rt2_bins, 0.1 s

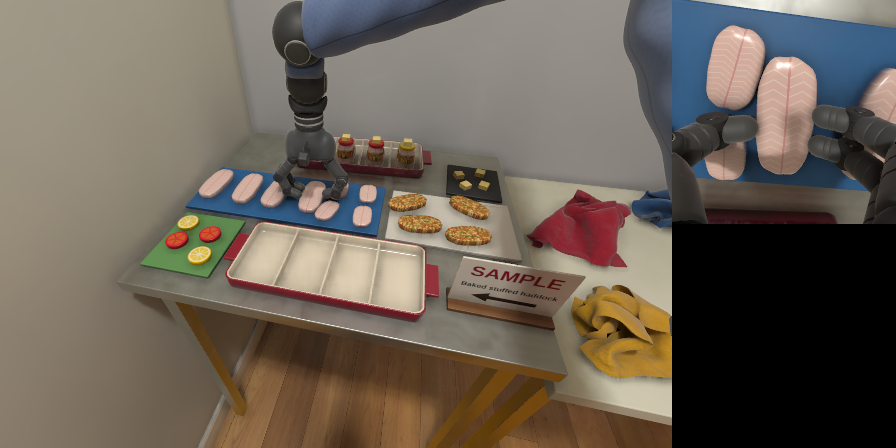R 757 27 21, 0 1 -100, 21 98 1, 46, tips 0 -35 159, 15 34 160, -15 34 160. Base. Head -2 41. Camera 141 -6 474, 75 -3 -67, -4 -100 0

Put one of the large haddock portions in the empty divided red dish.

0 128 128 128 128 128 128 178 128 128 128 128 128 128 128 128 128 128 128 128 128 128
